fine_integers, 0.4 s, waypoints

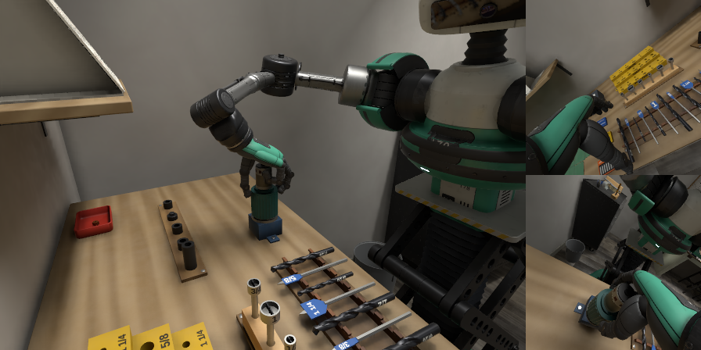R 440 -185 972, -2 -10 -99, -99 13 1, 60, tips 15 8 124, 24 84 125, 6 84 125, -10 40 66, -21 39 60. L 392 325 1103, 0 0 -100, -100 0 0, 96, tips 15 12 123, 21 -106 124, 4 -106 125, -13 -107 122, -28 -104 102. Base. Camera 711 364 1247, -41 -84 -37, -89 45 -2
43974,-18473,97181,20145,-22936,965,6047,1500,840,12425,2365,8379,12542,621,8395,12514,-997,3986,6630,-2141,3912,5967,39200,32459,110283,-22211,22213,8,9600,1501,1200,12308,2112,-10566,12423,398,-10620,12530,-1256,-10690,12154,-2816,-10437,10222,0,0,0

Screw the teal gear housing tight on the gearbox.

43953,-18640,97190,23613,-19447,1463,4134,1502,1435,12425,2364,8093,12547,614,7989,12527,-999,3988,6639,-2117,3913,5974,39155,32450,110270,-22207,22216,0,9600,1501,1200,12308,2112,-10566,12424,398,-10620,12530,-1256,-10690,12154,-2816,-10437,10222,13,-2,0
